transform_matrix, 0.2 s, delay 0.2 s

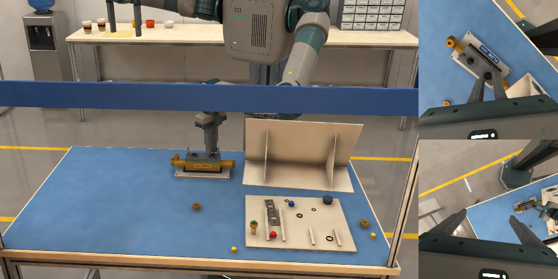R 384 -436 519, 0 0 -100, 0 100 0, 128. L 393 -15 100, 0 0 -100, -98 19 1, 21. Base. Camera 1619 788 889, -74 -49 -45, -55 83 0
right matrix: -1.000 0.000 -0.002 0.384 0.000 1.000 0.000 -0.436 0.002 0.000 -1.000 0.519; gripper: 0.128
left matrix: -0.190 -0.982 -0.005 0.393 -0.982 0.190 0.003 -0.015 -0.002 0.005 -1.000 0.100; gripper: 0.021
base: 0.000 0.000 0.000

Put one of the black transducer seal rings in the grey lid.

left matrix: -0.181 -0.983 0.003 0.394 -0.983 0.181 0.002 -0.015 -0.002 -0.002 -1.000 0.092; gripper: 0.019
